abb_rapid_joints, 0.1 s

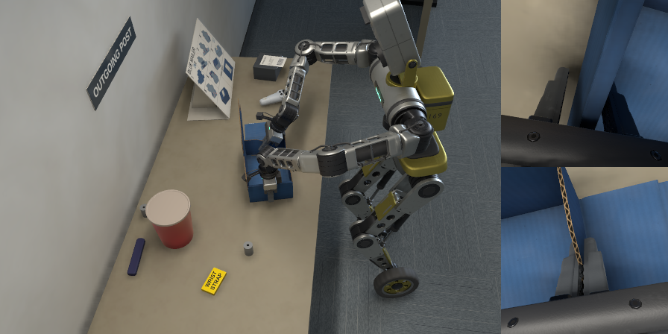R joints 80 32 -102 100 -136 66 -97, 533 -110 41, 55 0 -84, -1 -100 0, 2. L joints 96 20 -123 73 -75 63 -132, 524 134 28, 0 1 -100, 0 -100 -1, 34. Torso joints 373. Base. Camera 571 1340 1501, 1 -68 -73, -99 8 -8
T_ROB_R: MoveAbsJ [80.0,31.8,-102.5,99.7,-136.0,66.4,-97.2], vmax, fine, tool0;
T_ROB_R: g_MoveTo 2.2;
T_ROB_L: MoveAbsJ [95.8,20.0,-123.1,72.8,-74.8,62.7,-132.4], vmax, fine, tool0;
T_ROB_L: g_MoveTo 33.5;
Set_torso [373.5];
Set_base [0.0,0.0,0.0];

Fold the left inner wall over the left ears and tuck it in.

T_ROB_R: MoveAbsJ [79.8,31.7,-102.6,99.4,-136.1,66.0,-97.3], vmax, fine, tool0;
T_ROB_R: g_MoveTo 0.0;
T_ROB_L: MoveAbsJ [95.8,20.2,-122.8,73.0,-74.6,62.6,-132.6], vmax, fine, tool0;
Set_base [0.1,0.0,0.0];
